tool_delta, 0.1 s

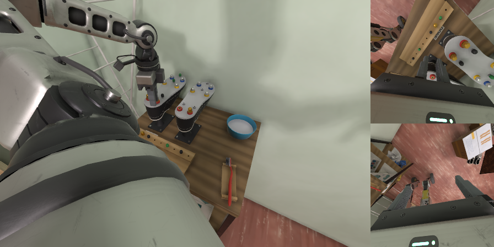R 431 264 -130, 0 100 0, 53 0 -85, 110. L -112 318 450, 0 100 0, 10 0 100, 20. Base. Head 58 44. Camera 526, 0 69 72, 100 0 0

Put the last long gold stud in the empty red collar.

R500500500 L532498522500500457500 B500500500
